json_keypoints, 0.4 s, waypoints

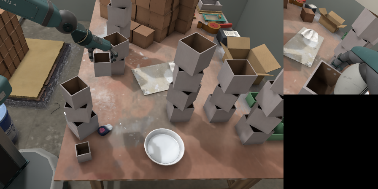R 416 448 1126, -12 14 -98, 82 57 -2, 66, tips 15 7 124, 21 87 126, 4 88 125. Base. Camera 831 -154 1709, -23 63 -74, 91 42 8
{"arm": {"points": [431.0, 430.7, 1243.5, 381.1, 423.2, 1126.4, 451.7, 472.3, 1124.7], "thumb": [15.3, 6.6, 124.4], "index": [21.2, 87.3, 125.6], "middle": [4.3, 87.9, 125.2]}, "base": [0.0, 0.0, 0.000]}

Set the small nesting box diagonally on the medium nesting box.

{"arm": {"points": [416.9, 329.4, 1313.9, 372.2, 330.1, 1197.0, 435.0, 364.1, 1195.0], "thumb": [17.2, 37.6, 119.8], "index": [20.4, 66.8, 123.7], "middle": [4.4, 75.4, 123.6]}}
